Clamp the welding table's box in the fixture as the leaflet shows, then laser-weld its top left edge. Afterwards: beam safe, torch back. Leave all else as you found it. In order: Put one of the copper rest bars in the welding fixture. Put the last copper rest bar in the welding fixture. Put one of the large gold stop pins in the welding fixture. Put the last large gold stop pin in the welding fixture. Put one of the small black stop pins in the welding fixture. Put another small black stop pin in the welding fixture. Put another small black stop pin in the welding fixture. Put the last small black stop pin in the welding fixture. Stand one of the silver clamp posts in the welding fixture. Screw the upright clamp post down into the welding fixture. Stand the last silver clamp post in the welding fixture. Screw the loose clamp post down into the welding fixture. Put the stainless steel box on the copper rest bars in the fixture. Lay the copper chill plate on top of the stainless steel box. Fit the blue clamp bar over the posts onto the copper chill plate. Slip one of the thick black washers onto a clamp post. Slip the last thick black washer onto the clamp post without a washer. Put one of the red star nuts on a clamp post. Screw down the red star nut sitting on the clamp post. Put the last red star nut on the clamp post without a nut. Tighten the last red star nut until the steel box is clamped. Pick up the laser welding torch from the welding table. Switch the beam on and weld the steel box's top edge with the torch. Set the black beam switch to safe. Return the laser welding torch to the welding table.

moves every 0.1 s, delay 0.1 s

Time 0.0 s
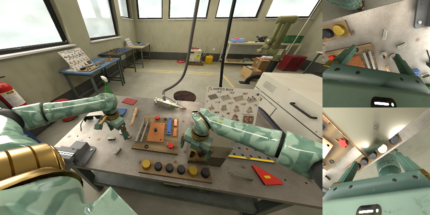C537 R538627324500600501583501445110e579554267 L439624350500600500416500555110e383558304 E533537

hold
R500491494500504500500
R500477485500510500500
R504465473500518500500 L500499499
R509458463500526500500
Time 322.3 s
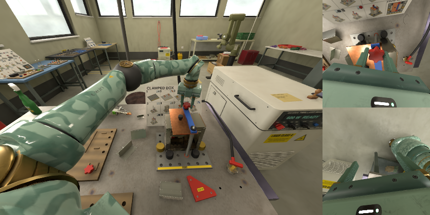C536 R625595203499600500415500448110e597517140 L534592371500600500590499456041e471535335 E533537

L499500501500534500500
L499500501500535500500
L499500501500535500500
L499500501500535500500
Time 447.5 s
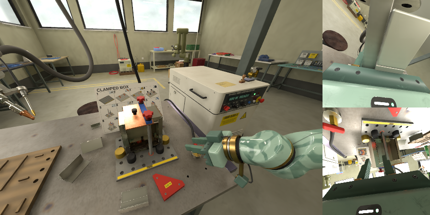C531 R525582319442556559429500429034e608510257 L351519346511502599570429493048e358551229 E509531

B478547472
B479545473
B480544473
B480544474
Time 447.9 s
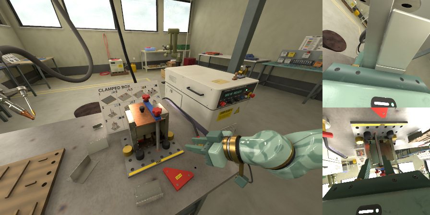C531 R525582319442556559429500429034e608510257 L351519346511502599570429493048e358551229 E509531

B480543474
B481541475
B482539477
B482537478
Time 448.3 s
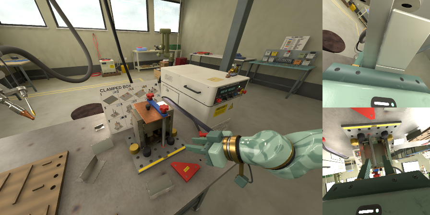C531 R525582319442556559429500429034e608510257 L351519346511502599570429493048e358551229 E509531

B483535479
B484533480
B485531481
B486530482
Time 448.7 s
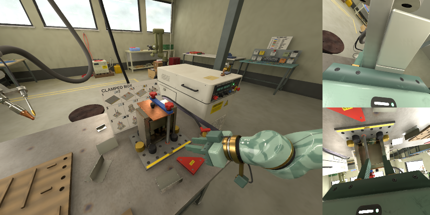C531 R525582319442556559429500429034e609509258 L351519346511502599570429493048e359551229 E509531

B488527484
B489524485
B489522486
B490520488
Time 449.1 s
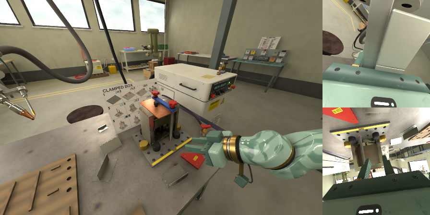C531 R525582319442556559429500429034e609509258 L351519346511502599570429493048e359551229 E509531

B492518490
B493515491
L503494499 B494512492
B495510494
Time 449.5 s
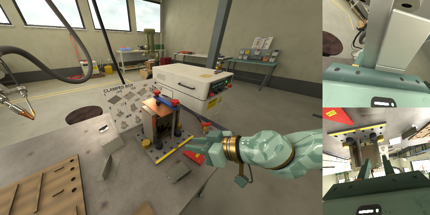C531 R525582319442556559429500429034e610509258 L351519346511502599570429494048e360551229 E509531

B497507496
B498504498
hold
hold
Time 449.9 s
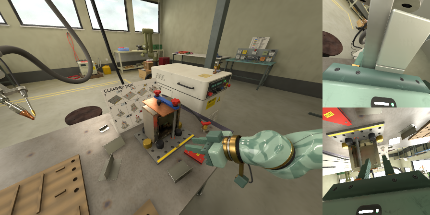C531 R525582319442556559429500429034e610509259 L351519346511502599570429493048e360551229 E509531

hold
hold
hold
E511499
L502494497 E536497
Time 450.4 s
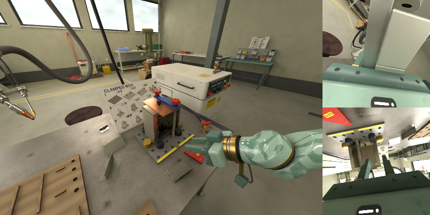C531 R525582319442556559429500430034e610509258 L352519347512502599570429493048e360551230 E509531

E569495
E595493
E602493
E587494
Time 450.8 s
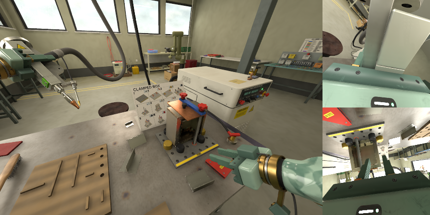C529 R553583305464556575410500457034e614510220 L399519388544502590564429471048e368551274 E528530

E556496
hold
hold
hold
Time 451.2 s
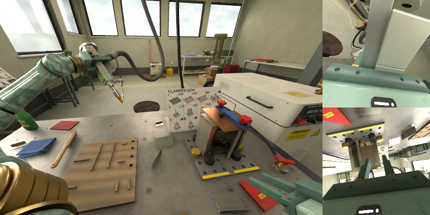C529 R567583293479556580403500475034e610510198 L431520404560502580557429459048e379552298 E539529

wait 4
L501494497
Le499492498
hold
L498502499501497498500
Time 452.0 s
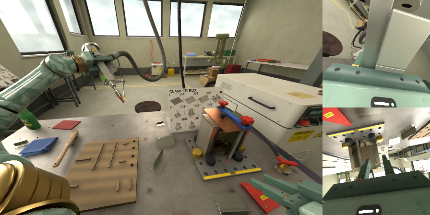C529 R567583292480556580403500475034e610510198 L432520404560502580557429459048e379550298 E540529

L495513504501493495500
L493526507501491492500
L494530507502491490500
L495533505502493487500
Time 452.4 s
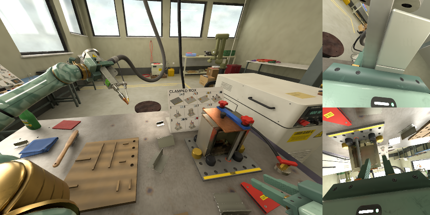C529 R567583292480556580403500475034e610510197 L429529407551496586555424465048e377549294 E540529

L497536505501495485500e501485501
L499537511499496485500e504488509
L499539516497496486500e508501518
L498536522496495488500
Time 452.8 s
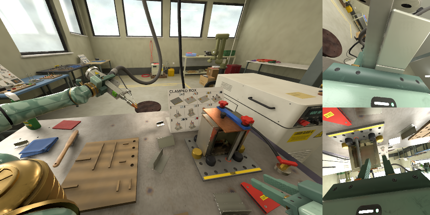C529 R567583292480556580403500475034e610510198 L427547413541487590539413470048e379547297 E540529

L494537524496493489500
L493539524495492490500
L493539523495491492500
L494538523495491494500
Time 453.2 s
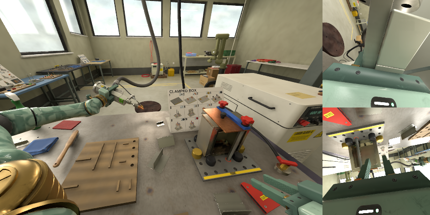C529 R567583292480556580403500475034e610511198 L424567424528489595526405481048e386549309 E540529

L493541521495490494500
L493543518495489495500
L493544515494488496500
L494542513495489497500
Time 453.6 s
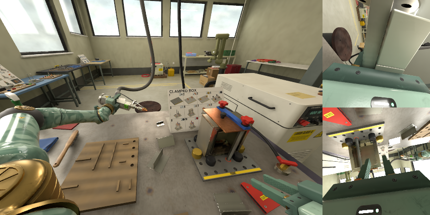C529 R567583292480556580403500475034e610510198 L421588433511495599519402492048e397553321 E540529

L494542509495489497500
L495535506497492498500
L497523501498495500500
L498515499
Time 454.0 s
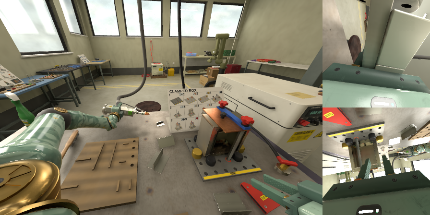C529 R567583292480556580403500475034e610510197 L419607437497500600515401501048e408560328 E540529

L499513499
L499508499
L499504499499499501522
hold
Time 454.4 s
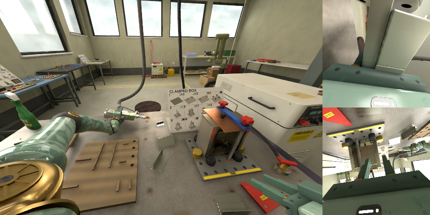C529 R567583292480556580403500475034e610510197 L419614437496501600516401502048e412564329 E540529

hold
L500491499501500500500
L500493498500500500517
hold
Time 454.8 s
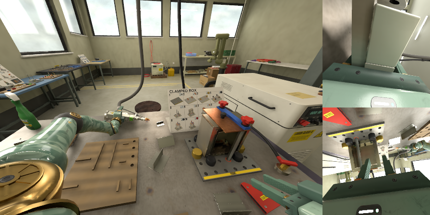C529 R567583293480556580403500475034e610511198 L419614438495501600516401502090e412565330 E540529

hold
hold
L500495498500500500517
hold
